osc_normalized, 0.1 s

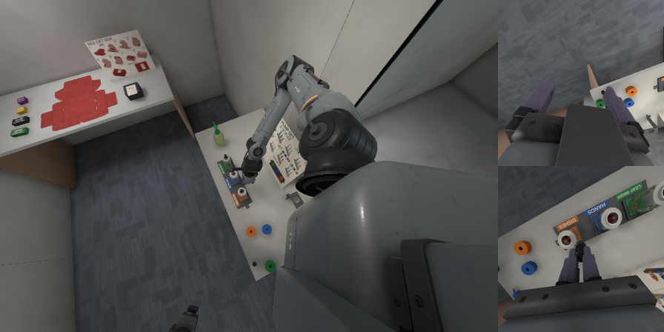R 245 -344 210, 19 7 -98, 35 -94 0, 13. L 314 235 314, 0 0 -100, 0 -100 0, 94. Base. Head -80 66. Camera 170 -58 1072, 7 -40 -91, -98 -18 0

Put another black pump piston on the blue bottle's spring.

[0.065, -0.064, 0.011, 0.011, -0.039, 0.000, 0.80, 0.000, 0.000, 0.000, 0.000, 0.000, 0.000, -1.00, 0.000, 0.000, 0.000, 0.000, 0.000]
